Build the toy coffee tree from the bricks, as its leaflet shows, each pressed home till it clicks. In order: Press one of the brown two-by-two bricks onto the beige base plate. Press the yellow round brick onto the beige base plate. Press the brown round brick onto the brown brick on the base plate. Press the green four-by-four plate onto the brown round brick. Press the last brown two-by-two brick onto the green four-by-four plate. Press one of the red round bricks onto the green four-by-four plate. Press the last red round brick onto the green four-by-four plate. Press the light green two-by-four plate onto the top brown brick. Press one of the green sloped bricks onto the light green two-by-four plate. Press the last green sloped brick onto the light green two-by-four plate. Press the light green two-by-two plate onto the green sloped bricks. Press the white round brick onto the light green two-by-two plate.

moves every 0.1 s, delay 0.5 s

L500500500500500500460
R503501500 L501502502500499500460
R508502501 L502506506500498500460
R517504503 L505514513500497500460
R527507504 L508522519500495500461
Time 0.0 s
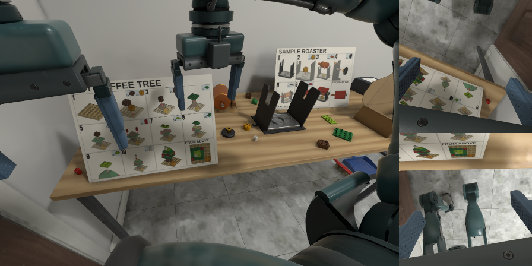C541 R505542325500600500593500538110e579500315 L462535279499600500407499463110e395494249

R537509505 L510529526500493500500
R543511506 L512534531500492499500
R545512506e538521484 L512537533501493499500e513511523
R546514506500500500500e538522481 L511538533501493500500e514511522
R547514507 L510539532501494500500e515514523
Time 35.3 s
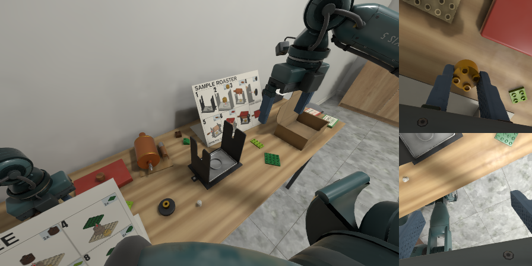C541 R554556332500600500593500538110e615526297 L405616297500600500568500573031e371541233

L475507502500491500500
L466510503500489500500
L464512504500488500500
L467513504499488500500
L477512503500492501500
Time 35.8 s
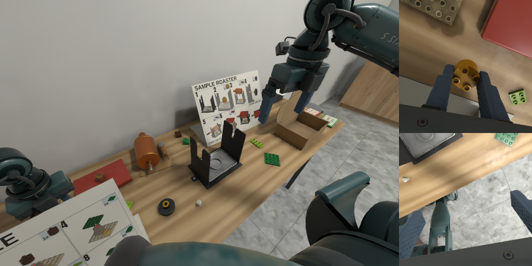C541 R554556332500600500593500538110e616526297 L403616298500600500567500574031e371541233

L487511501500495501500
L495508500
L499504501
hold
hold
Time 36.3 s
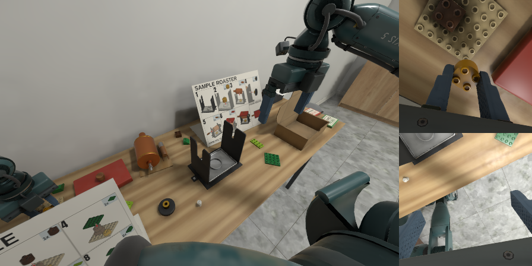C541 R554556332500600500593500538110e616526297 L387622300501600500551500586031e371543230

hold
L500503500
L500507500
L501511500
L501512500500501500500
L501510500
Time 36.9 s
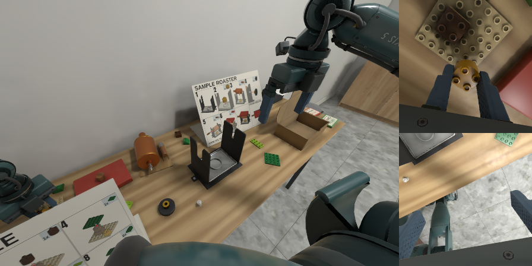C541 R554556332500600500593500538110e616526297 L385625300500600500549500587031e371544231

L501508500
L500507500
L500506500
L500507500
L500510500
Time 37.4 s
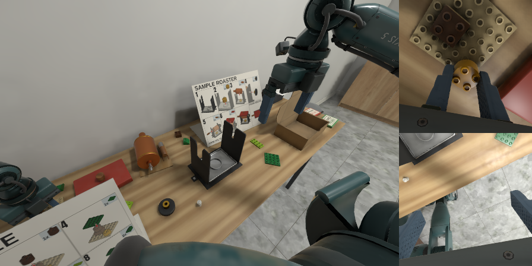C541 R554556332500600500593500538110e616526297 L385629300500600500549500587031e371546232

L500510500
L500510500
hold
hold
L500506499
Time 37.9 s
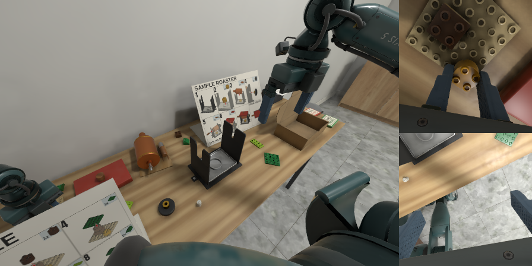C541 R554556332500600500593500538110e615526297 L385632300500600500549500587031e371547233

L500501499500500500511
L500500500
hold
hold
hold
hold
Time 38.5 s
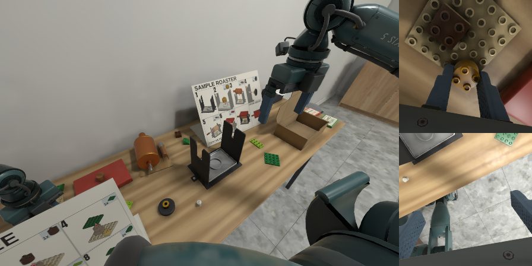C541 R554556332500600500593500538110e615527297 L385632300500600500549500587031e371547233

L500497500
L500493500
L498487499e498491496
L495483498
L488482494
L479484489500500499507
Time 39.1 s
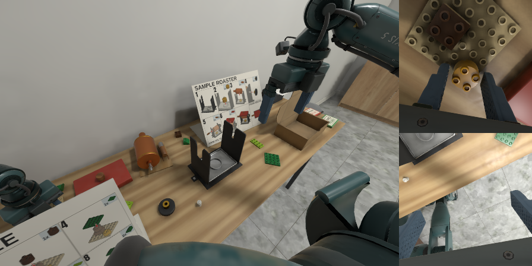C541 R554556332500600500593500538110e616526297 L386632300500600500549500587042e371547232

L466488483
L457493478
L451495475
L450497474
L449497474
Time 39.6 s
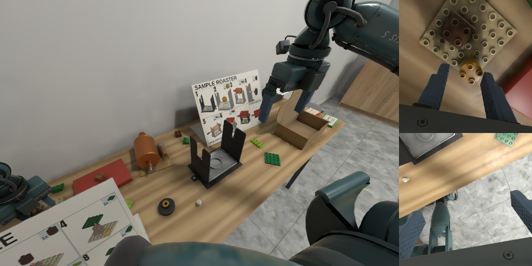C541 R554556332500600500593500538110e616526297 L382624299500600500549500587042e370543230

L448497474e499497487
L449497475
L451498476
L457500478
L466501483
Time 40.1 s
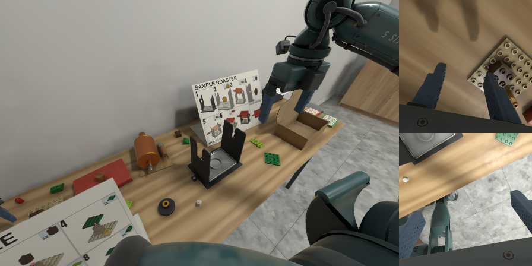C541 R554556332500600500593500538110e616526297 L359621287501600500549499587049e368542217

L477503489
L487505494
L495505498
L499504499
L500502500
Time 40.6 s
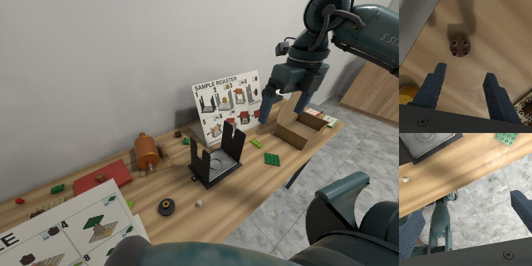C541 R554556332500600500593500538110e616527297 L334620275501600501549499587049e368543212

hold
hold
L501503504499500500500
L502507508
L503513508
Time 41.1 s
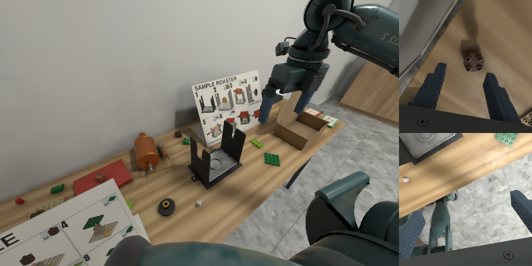C541 R554556332500600500593500538110e616527297 L329623273500600501549499587049e368544213

L502516506
L501518503
L500518501500500501500
L500514500
L500509500
L500504500
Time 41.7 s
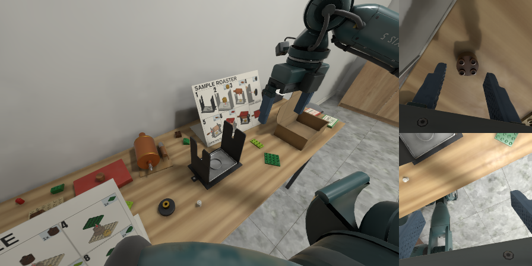C541 R554556332500600500593500538110e616527297 L329626275500600500549500587049e369545216

hold
hold
hold
L500500500500500500460
L500500500500500500460
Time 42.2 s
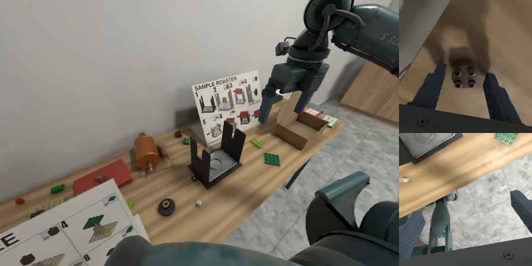C541 R554556332500600500593500538110e616527297 L330634276500600499549501587049e369548219

L500500500500500500460
L500500500500500500465
hold
hold
L500499500
L500496500
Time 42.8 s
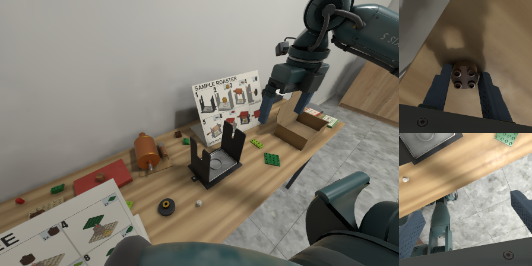C541 R554556332500600500593500538110e616527297 L330634276500600500549501587032e369548219

L500492500
L501488501500501500500
L505485506500503500500
L511484513500506500500
L519486520500510499500
L526489526500514499500
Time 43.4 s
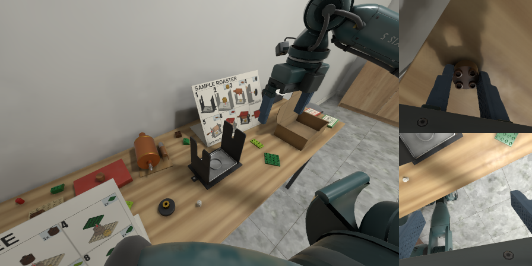C541 R554556332500600500593500538110e616527297 L330632276500600500549500587031e369548219

L533492528500517499500e501493511
L536494527500518500500
L538494525500518500500
L539494521500519500500
L539492518500519499500
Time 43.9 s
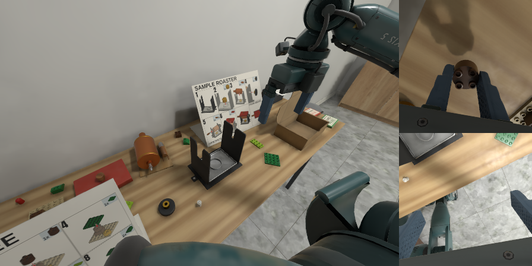C541 R554556332500600500593500538110e616527297 L335625282500600500559500581031e369545219

L539490515500519499500
L536491513500517499500
L529495510500514500500
L520499506500510500500
L512503504500506500500
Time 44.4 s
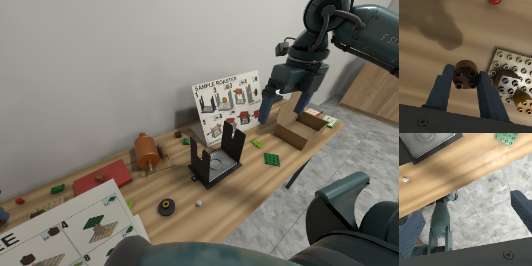C541 R554557332500600500593500538110e616527297 L355622294500600500582500557031e369543224

L506505502
L502505500
L500503500
hold
L500501500
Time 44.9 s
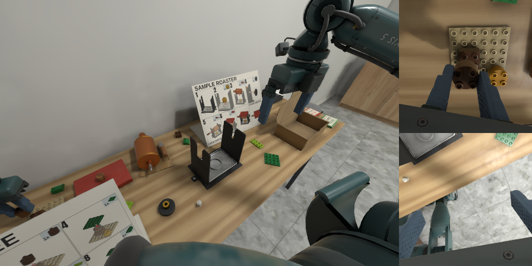C541 R554557332500600500593500538110e616527297 L370619300500600500594500534031e370542227

hold
hold
L499503500500501500500
L499506500
L500510500500501500500
